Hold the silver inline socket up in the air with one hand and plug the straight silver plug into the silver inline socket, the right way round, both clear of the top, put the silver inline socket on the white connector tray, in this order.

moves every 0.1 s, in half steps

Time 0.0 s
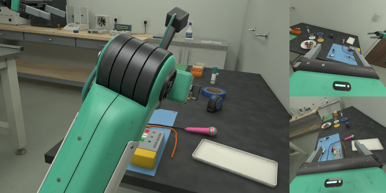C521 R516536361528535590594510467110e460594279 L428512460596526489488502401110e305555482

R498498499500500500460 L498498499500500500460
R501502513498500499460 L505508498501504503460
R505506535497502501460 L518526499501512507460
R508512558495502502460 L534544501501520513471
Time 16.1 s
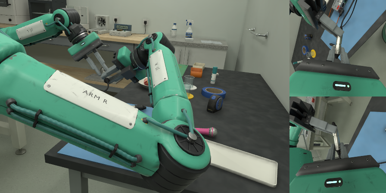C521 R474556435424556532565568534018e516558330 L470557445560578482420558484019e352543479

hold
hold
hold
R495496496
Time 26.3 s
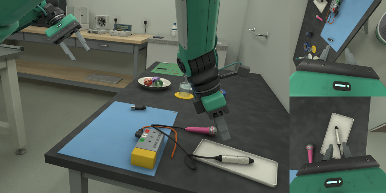C521 R559570382546589498495500400032e506457322 L449544451560577479420558485051e334538486

R477436503e478476475
R487458501e490494476
R494482499e500504489
hold
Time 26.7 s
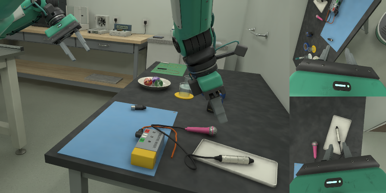C521 R556561382546589498495500400032e503454317 L449544451560577479420558485051e334538486

hold
hold
hold
hold
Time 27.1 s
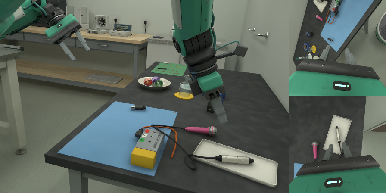C521 R556561383546589498495500400032e503454317 L449544451560577479420558485051e334538486

R498496499
hold
hold
hold
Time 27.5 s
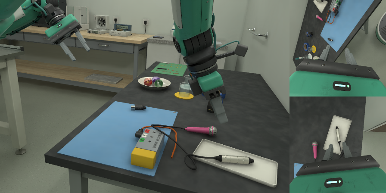C521 R556561383546589498495500400032e503454317 L449544451560577479420558485051e334538486

hold
hold
hold
hold
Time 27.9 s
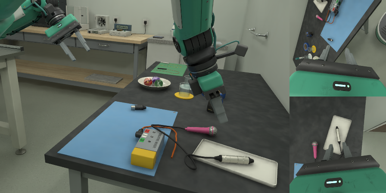C521 R556561383546589498495500400032e503454317 L449544451560577479420558485051e334538486

done
